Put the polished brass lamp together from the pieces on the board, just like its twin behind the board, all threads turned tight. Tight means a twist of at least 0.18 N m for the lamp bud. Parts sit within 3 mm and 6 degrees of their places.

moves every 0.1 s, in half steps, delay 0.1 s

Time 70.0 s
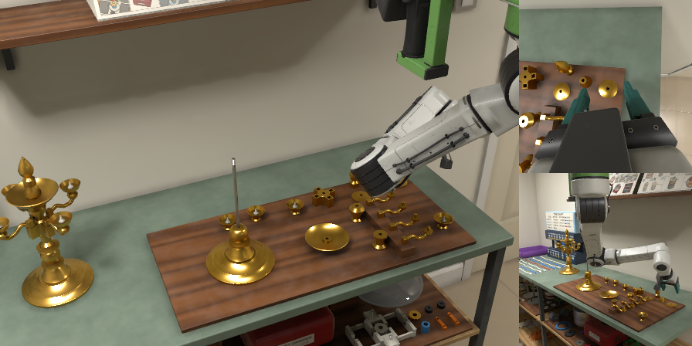C533 R597732626464579549580500560064e560685537

R498534501
R498532501
R500518500
R500508500
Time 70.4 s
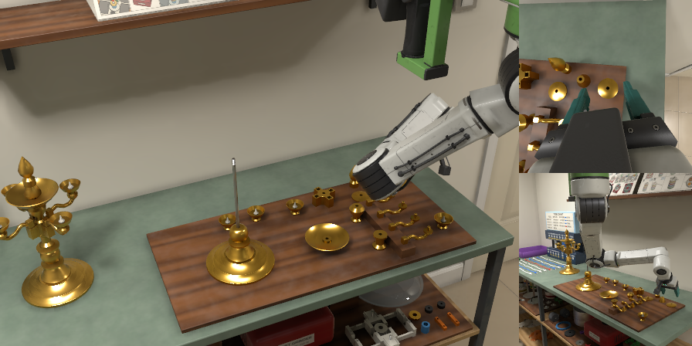C533 R596738626464579549580500560064e561687535

hold
hold
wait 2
R493520509
R487542521501500502500
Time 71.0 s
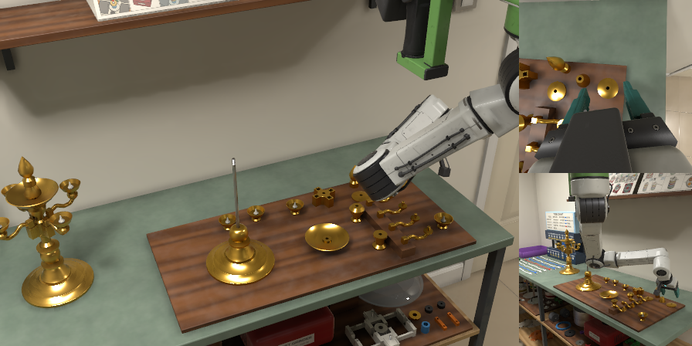C533 R596740627464579549580500560064e561687535

R485560521e510508509
R488562518
R493550509
R499532503
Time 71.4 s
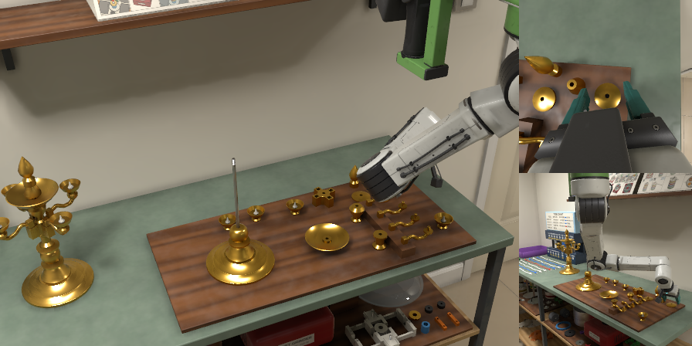C533 R593752631463579549580500560064e564689537

R500514500500502500500
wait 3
R500500500500500500460
R500500500500500500460
R500498500500500500460
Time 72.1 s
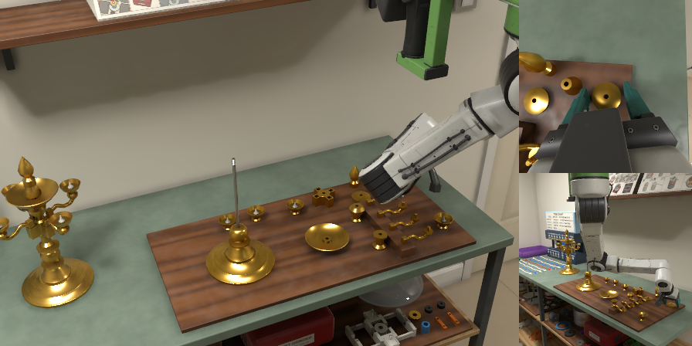C533 R593754631463579550581500559064e565690537

hold
R499500498500500500460
R500500500500500500490
R500492500500500500490
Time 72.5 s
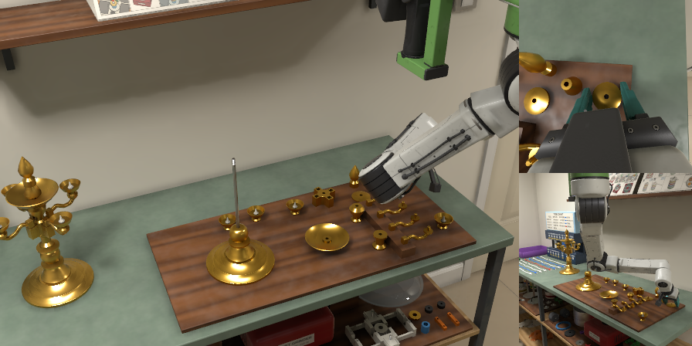C533 R593754631464579550581500559053e565690537

R500480500500500500490
R491462493500498500500
R474448480
R450438464500494500500e458468461
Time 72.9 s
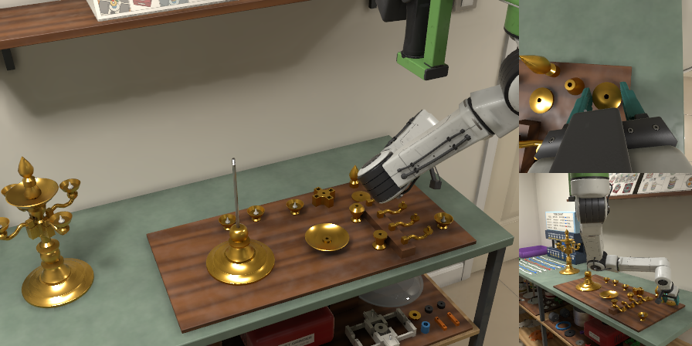C533 R592748630463579550580500560053e561687534

R431432449500492500500e448458444
R419430441500492500500e447452431
R413430437500492500500e450450423
R413432437500492500500e456448421
